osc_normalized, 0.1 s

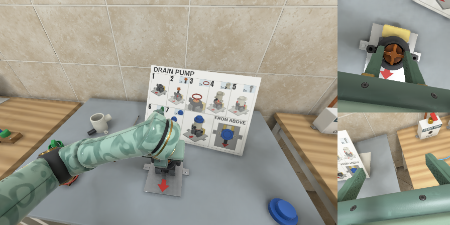R 432 -422 390, 77 -7 -63, -8 -100 3, 110. L 462 58 89, 41 1 -91, 1 -100 0, 35. Base. Head 8 39. Camera 193 11 487, 77 10 -63, 13 -99 0

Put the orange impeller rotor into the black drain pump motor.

[0.000, 0.000, 0.000, 0.000, 0.000, 0.000, -1.00, -0.001, 0.005, -0.004, 0.008, 0.001, 0.000, 0.13, 0.000, 0.000, 0.000, 0.000, 0.000]
